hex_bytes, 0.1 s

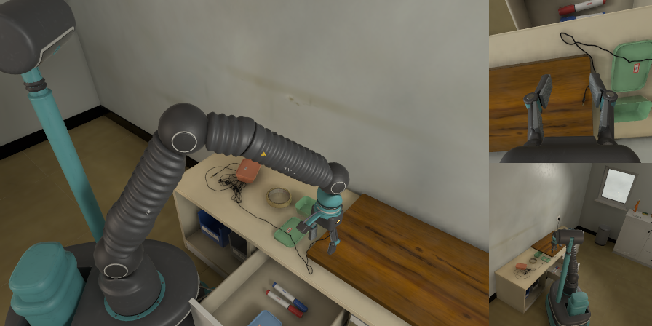R 187 799 653, -3 100 -3, -65 0 76, 57. Camera 1282, -3 61 79, 100 4 0

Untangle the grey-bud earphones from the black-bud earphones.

72A81F7CB8048307A059F
